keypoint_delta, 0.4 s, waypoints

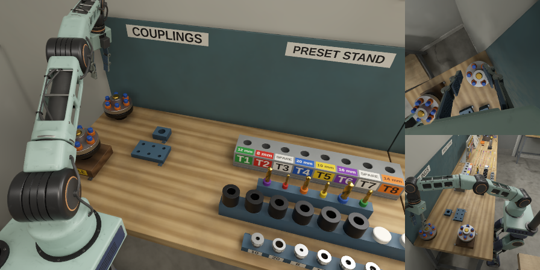R -432 564 1066, -19 98 11, 50 0 87, 60. Base. Camera 797, 0 66 75, 100 1 0

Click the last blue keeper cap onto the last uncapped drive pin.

done
